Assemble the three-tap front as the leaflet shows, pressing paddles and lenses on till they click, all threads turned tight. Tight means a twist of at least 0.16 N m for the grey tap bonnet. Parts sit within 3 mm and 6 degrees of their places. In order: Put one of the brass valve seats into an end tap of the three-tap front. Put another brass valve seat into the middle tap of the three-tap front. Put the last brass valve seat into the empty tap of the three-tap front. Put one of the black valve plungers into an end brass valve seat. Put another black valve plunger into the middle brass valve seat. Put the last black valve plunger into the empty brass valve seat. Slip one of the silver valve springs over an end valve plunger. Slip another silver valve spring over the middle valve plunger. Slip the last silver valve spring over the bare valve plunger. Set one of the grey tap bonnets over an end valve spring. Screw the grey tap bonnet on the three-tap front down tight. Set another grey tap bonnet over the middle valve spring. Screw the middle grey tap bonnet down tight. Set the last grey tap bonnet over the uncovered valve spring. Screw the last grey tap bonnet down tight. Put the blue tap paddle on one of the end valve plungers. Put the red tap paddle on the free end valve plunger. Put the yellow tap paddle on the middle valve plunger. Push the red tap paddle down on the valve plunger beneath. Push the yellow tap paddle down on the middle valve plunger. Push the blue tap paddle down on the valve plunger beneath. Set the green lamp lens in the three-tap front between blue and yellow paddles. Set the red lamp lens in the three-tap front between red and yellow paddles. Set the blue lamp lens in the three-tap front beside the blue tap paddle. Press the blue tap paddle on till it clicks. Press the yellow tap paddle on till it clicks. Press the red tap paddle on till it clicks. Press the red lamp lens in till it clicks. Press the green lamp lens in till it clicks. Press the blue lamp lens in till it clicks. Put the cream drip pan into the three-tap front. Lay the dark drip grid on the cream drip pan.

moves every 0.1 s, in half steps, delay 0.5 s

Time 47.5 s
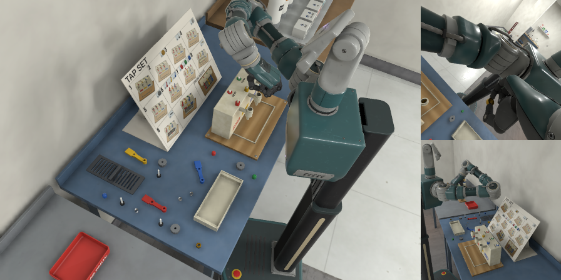C553 R552697445500600501598500478005t518532607i518559608m506545565r490543557l478542552e540674520

hold
R498500498500502500500
R490508498500508500500
R477524501500516500500e523512516
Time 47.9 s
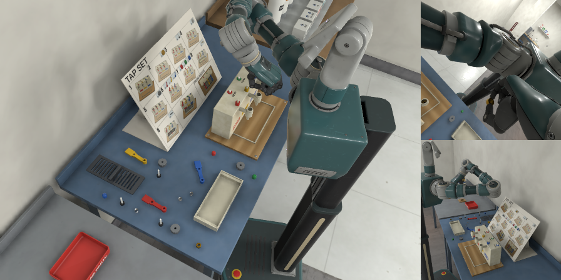C553 R552697446500600501598500478005t518532607i518559608m506545565r490543557l478542552e540674521

R463542508500524500500e537522525
R453558518500530500500e554528535
R450574532500536500500e566538535
R455584545500538502500e583538539
R466592558500538502500
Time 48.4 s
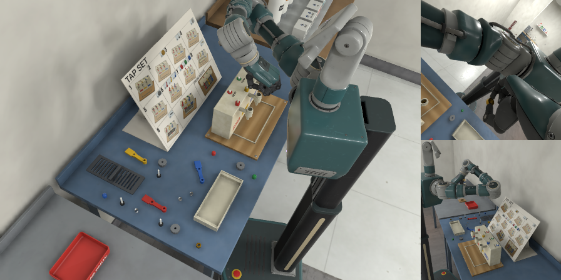C553 R550698446500600501597500474005t518532607i518559608m506545565r490543557l478542552e540675521

R480596569500536502500
R494598579502534502500
R512598585502530500500
R527596590500526500500
